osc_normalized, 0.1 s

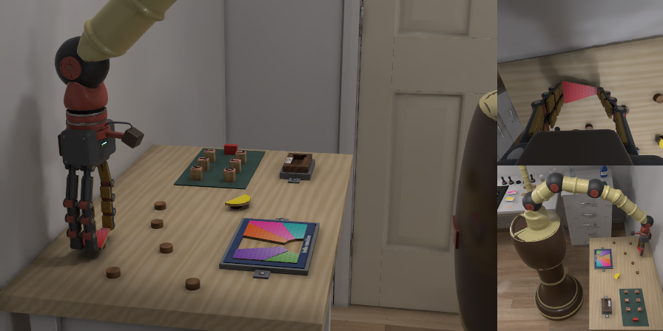R 770 -74 34, -1 0 -100, -13 -99 0, 73. Base. Camera 330 1019 533, 16 -93 -32, -99 -16 -1

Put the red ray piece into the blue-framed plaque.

[-0.016, 0.003, 0.046, 0.002, -0.011, -0.014, -0.07, 0.000, 0.000, 0.000]
